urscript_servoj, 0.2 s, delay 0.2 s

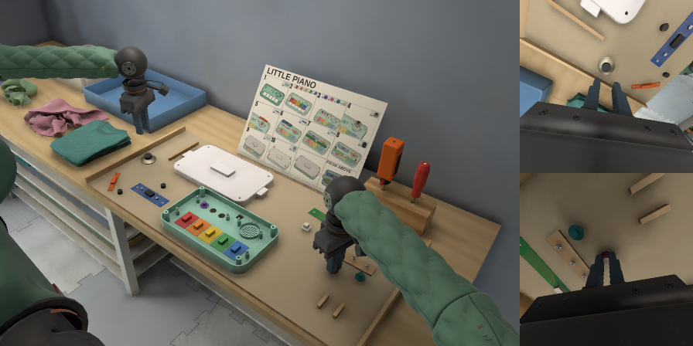R joints 102 58 -105 120 93 -82 -18, 663 -270 32, 0 0 -100, -98 20 0, 11. L joints 123 72 -118 118 -80 89 -25, 644 432 129, 0 0 -100, -93 -38 0, 22. Torso joints 460. Camera 33 -596 802, 60 54 -59, 67 -74 1
servoj([1.7837, 1.0196, -1.8357, 2.0946, 1.6166, -1.4378, -0.3064]) # right
rq_move(230) # right
servoj([2.1547, 1.2520, -2.0626, 2.0520, -1.3916, 1.5461, -0.4320]) # left
rq_move(205) # left
set_torso([0.460])

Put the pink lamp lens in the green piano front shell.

servoj([1.7945, 1.0216, -1.8241, 2.0954, 1.6312, -1.4535, -0.3085]) # right
rq_move(254) # right
